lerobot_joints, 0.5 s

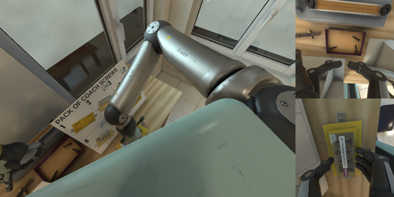R joints 85 2 -121 123 -66 -23 -1, 270 -10 41, 3 1 -100, -88 -47 -3, 54, tips 0 -37 144, 23 35 146, 0 35 146, -23 35 147. L joints 124 79 -133 138 -79 -3 -94, 330 359 179, -1 0 -100, 49 -87 0, 12, tips 0 15 129, 23 -102 129, 0 -14 131, -23 -103 129. Torso joints 850. Camera 113 -27 709, 44 -22 -87, -44 -90 0
{"right_j1.pos": 84.7, "right_j2.pos": 2.1, "right_j3.pos": -121.2, "right_j4.pos": 123.0, "right_j5.pos": -65.7, "right_j6.pos": -23.0, "right_j7.pos": -0.5, "right_grip.pos": 43, "right_thumb_x.pos": 0.0, "right_thumb_y.pos": -36.8, "right_thumb_z.pos": 144.5, "right_index_x.pos": 23.0, "right_index_y.pos": 34.6, "right_index_z.pos": 146.5, "right_middle_x.pos": 0.0, "right_middle_y.pos": 35.0, "right_middle_z.pos": 146.5, "right_ring_x.pos": -23.0, "right_ring_y.pos": 35.3, "right_ring_z.pos": 146.5, "left_j1.pos": 124.4, "left_j2.pos": 79.0, "left_j3.pos": -133.5, "left_j4.pos": 138.1, "left_j5.pos": -79.1, "left_j6.pos": -2.9, "left_j7.pos": -94.0, "left_grip.pos": 9, "left_thumb_x.pos": 0.0, "left_thumb_y.pos": 15.5, "left_thumb_z.pos": 128.7, "left_index_x.pos": 23.0, "left_index_y.pos": -102.5, "left_index_z.pos": 129.0, "left_middle_x.pos": 0.0, "left_middle_y.pos": -13.8, "left_middle_z.pos": 130.5, "left_ring_x.pos": -23.0, "left_ring_y.pos": -102.6, "left_ring_z.pos": 128.8, "t1.pos": 849.7}

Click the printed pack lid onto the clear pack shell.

{"right_j1.pos": 85.3, "right_j2.pos": 2.3, "right_j3.pos": -120.7, "right_j4.pos": 123.7, "right_j5.pos": -66.1, "right_j6.pos": -22.3, "right_j7.pos": 0.1, "right_grip.pos": 58, "right_thumb_x.pos": 0.0, "right_thumb_y.pos": -47.3, "right_thumb_z.pos": 144.4, "right_index_x.pos": 23.0, "right_index_y.pos": 42.8, "right_index_z.pos": 146.5, "right_middle_x.pos": 0.0, "right_middle_y.pos": 43.2, "right_middle_z.pos": 146.5, "right_ring_x.pos": -23.0, "right_ring_y.pos": 43.5, "right_ring_z.pos": 146.6, "left_j1.pos": 124.3, "left_j2.pos": 79.0, "left_j3.pos": -133.5, "left_j4.pos": 138.1, "left_j5.pos": -79.1, "left_j6.pos": -2.9, "left_j7.pos": -94.0, "left_grip.pos": 9, "left_thumb_x.pos": 0.0, "left_thumb_y.pos": 16.1, "left_thumb_z.pos": 128.7, "left_index_x.pos": 23.0, "left_index_y.pos": -102.0, "left_index_z.pos": 129.4, "left_middle_x.pos": 0.0, "left_middle_y.pos": -13.9, "left_middle_z.pos": 130.4, "left_ring_x.pos": -23.0, "left_ring_y.pos": -102.6, "left_ring_z.pos": 128.8, "t1.pos": 849.8}
